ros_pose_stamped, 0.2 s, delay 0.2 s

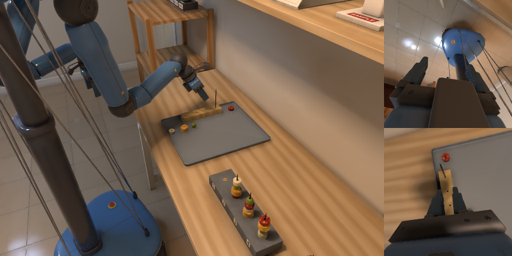R 566 -153 117, 48 -14 -87, -27 -96 0, 24. L 181 223 132, 0 0 -100, 0 -100 0, 94. Base. Camera -166 -1077 816, 46 65 -60, 80 -60 -4
right_pose: {position: {x: 0.5659, y: -0.1531, z: 0.1172}, orientation: {x: 0.957, y: -0.131, z: 0.255, w: 0.037}}
right_gripper: {position: 0.0240}
left_pose: {position: {x: 0.1805, y: 0.2225, z: 0.1316}, orientation: {x: -1.000, y: 0.000, z: 0.000, w: 0.000}}
left_gripper: {position: 0.0940}
base: {forward: 0.0000, left: 0.0000, turn_left: 0.000}

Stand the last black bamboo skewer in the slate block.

right_pose: {position: {x: 0.5865, y: -0.1518, z: 0.1125}, orientation: {x: 0.958, y: -0.124, z: 0.257, w: 0.031}}
left_pose: {position: {x: 0.1801, y: 0.2221, z: 0.1317}, orientation: {x: -1.000, y: 0.000, z: 0.000, w: 0.000}}
